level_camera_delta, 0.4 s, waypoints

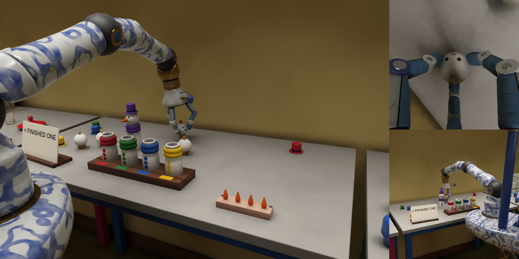R -61 337 1047, 16 99 3, -97 16 -17, 39, tips 0 -27 146, 24 14 146, -25 14 146. Base. Camera 392, -1 31 95, 100 4 0

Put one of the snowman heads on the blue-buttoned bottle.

R493458474500510501485t500520491i476485486m526485486 B500500500
